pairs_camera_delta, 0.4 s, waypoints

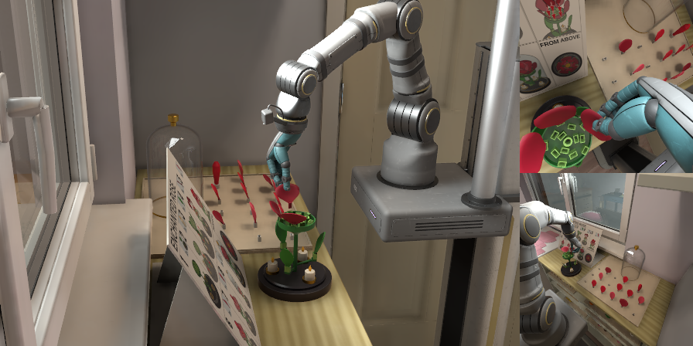R 51 26 1332, 21 97 -12, -45 21 87, 0, tips 13 35 104, 17 45 105, 3 43 106. Base. Camera 711, 1 -93 -37

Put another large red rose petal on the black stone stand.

position x=+0 y=+5 z=+2 rotation rx=+0.0 ry=-0.1 rz=-0.1 thumb thumb_x=+0 thumb_y=+13 thumb_z=-5 index index_x=+0 index_y=-8 index_z=-3 middle middle_x=+1 middle_y=-6 middle_z=-3 | base forward=+0 left=+0 turn_left=+0.0
